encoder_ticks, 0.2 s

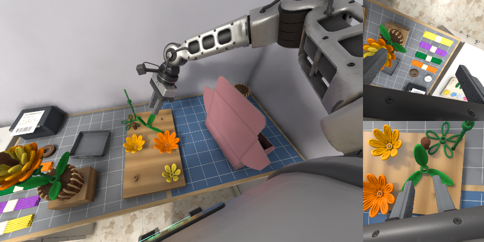R joints 99 32 -120 87 -53 46 -59, 485 -69 921, -3 49 -87, 100 8 1, 30. L joints 25 114 1 124 -56 99 -149, 266 360 1156, 0 0 -100, 0 100 0, 110. Torso joints 433. Base. Head -22 52. Camera 110 -29 1300, 57 -24 -78, -38 -92 0
3178,2407,681,3041,1441,2573,1382,30,2332,3350,2064,3456,1415,3176,357,110,433,0,0,2048,1793,2636

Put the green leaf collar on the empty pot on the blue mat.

3179,2388,666,3049,1429,2541,1440,30,2331,3350,2065,3456,1415,3176,357,110,433,0,0,2048,1794,2635
